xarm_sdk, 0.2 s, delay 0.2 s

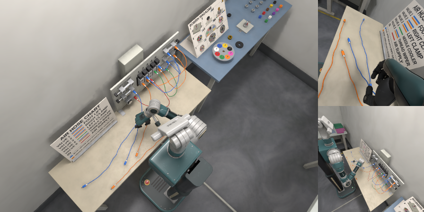R 346 -87 138, -10 -8 -99, 44 89 -12, 10, tips 18 29 106, 18 65 108, 7 44 74, -10 40 66, -21 39 60. Base. Camera -30 269 1702, 23 -31 -92, -73 -68 4
arm.set_servo_cartesian([346.2, -87.4, 138.4, -173.0, -3.0, 153.3])
arm.set_gripper_position(87)
arm.move_thumb(18.0, 29.4, 106.3)
arm.move_index(17.7, 64.7, 107.6)
arm.move_middle(6.5, 43.8, 73.7)
arm.move_ring(-9.7, 40.5, 65.7)
arm.move_little(-21.1, 38.7, 59.8)
base.move(0.0, 0.0, 0.0)

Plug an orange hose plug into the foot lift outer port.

arm.set_servo_cartesian([301.5, 20.4, 95.9, -178.5, -18.6, 131.8])
arm.set_gripper_position(91)
arm.move_thumb(18.1, 29.1, 106.6)
arm.move_index(17.6, 63.8, 107.4)
arm.move_middle(6.5, 43.9, 73.9)
arm.move_ring(-9.7, 40.5, 65.5)
arm.move_little(-20.9, 38.6, 59.8)
base.move(-0.1, 0.0, 0.0)
